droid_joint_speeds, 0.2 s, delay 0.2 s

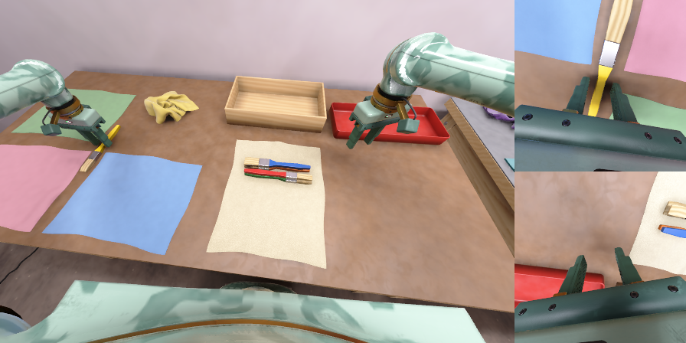R joints 99 48 -92 97 121 -105 62, 528 -255 98, -1 -1 -100, -34 94 0, 45. L joints 88 58 -90 55 118 -93 19, 547 541 20, -2 1 -100, 8 100 1, 34. Torso joints 260. Base. Camera 169 4 480, 54 3 -84, 6 -100 0

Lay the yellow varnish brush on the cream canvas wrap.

[0.00, 0.00, 0.00, 0.00, 0.00, 0.00, 0.00, 0.59, 0.00, -0.02, 0.00, -0.04, 0.01, -0.02, -0.01, 0.73, 0.000, 0.000, 0.000, 0.00]
